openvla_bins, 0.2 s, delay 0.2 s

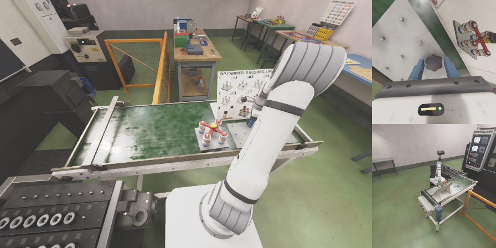R 397 -9 766, 0 67 74, 41 -68 61, 48. Base. Head -6 48. Camera 597, 0 -67 -74

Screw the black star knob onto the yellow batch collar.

128 127 127 128 128 128 0 128 128 128 128 128
